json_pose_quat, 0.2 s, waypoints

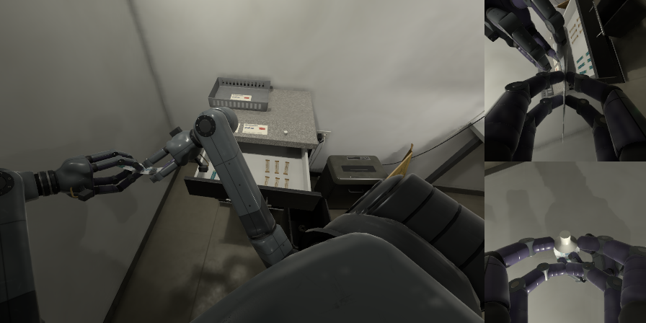R 588 -58 339, 38 74 -56, -64 65 42, 29, tips 22 -23 157, 22 26 156, -22 8 157, -22 -7 156. L 624 -10 340, 9 -89 -44, -14 43 -89, 0, tips 22 8 176, 22 -11 176, -22 -9 175, -22 7 175. Camera 113 -46 812, 53 -39 -75, -59 -80 0
{"right": {"position": [0.588, -0.058, 0.339], "rotation": [0.325, -0.246, 0.847, 0.341], "gripper": 0.029, "thumb": [0.022, -0.023, 0.157], "index": [0.022, 0.026, 0.156], "middle": [-0.022, 0.008, 0.157], "ring": [-0.022, -0.007, 0.156]}, "left": {"position": [0.624, -0.010, 0.340], "rotation": [0.002, -0.084, 0.845, -0.528], "gripper": 0.000, "thumb": [0.022, 0.008, 0.176], "index": [0.022, -0.011, 0.176], "middle": [-0.022, -0.009, 0.175], "ring": [-0.022, 0.007, 0.175]}}

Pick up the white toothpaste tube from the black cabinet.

{"right": {"rotation": [0.325, -0.245, 0.848, 0.340], "gripper": 0.034, "thumb": [0.022, -0.026, 0.156], "index": [0.022, 0.029, 0.156], "middle": [-0.022, 0.011, 0.156], "ring": [-0.022, -0.010, 0.155]}, "left": {"rotation": [0.002, -0.086, 0.844, -0.529], "thumb": [0.022, -0.015, 0.164], "index": [0.022, 0.021, 0.158], "middle": [-0.022, 0.021, 0.158], "ring": [-0.022, -0.021, 0.158]}}
